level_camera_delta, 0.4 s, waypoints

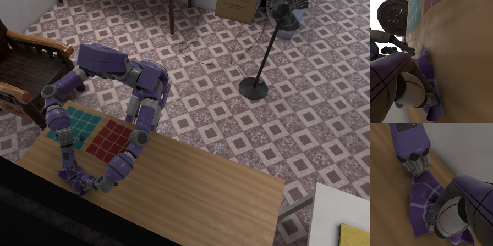R -605 1348 513, 0 100 0, -1 0 -100, 0, tips 13 44 122, 17 52 123, 7 45 63, -10 43 56. L -535 1370 396, -54 76 -36, 56 0 -83, 0, tips 13 -45 125, 16 -53 126, 7 -45 63, -10 -43 56. Base. Camera 2184, 1 86 52, 100 -1 0

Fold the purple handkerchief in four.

R498489502500500500500t501499503i499500502m500499512r500497510 L501503500500500499501t506471486i507532483m500500500r500500500
